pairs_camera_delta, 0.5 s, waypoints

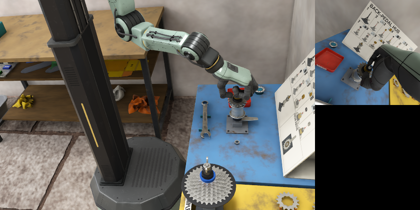R 281 -24 1138, 17 76 62, 97 -4 -22, 16, tips 23 31 129, 23 81 131, 8 52 89, -13 49 79. Base. Camera 1679, -14 -77 -62

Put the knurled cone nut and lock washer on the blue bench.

position x=-1 y=+0 z=-1 rotation rx=+3.8 ry=+25.0 rz=+19.9 grip=+1 thumb thumb_x=+0 thumb_y=+0 thumb_z=+0 index index_x=+0 index_y=+0 index_z=+0 ring ring_x=+0 ring_y=-1 ring_z=+0 | base forward=+0 left=+0 turn_left=+0.0
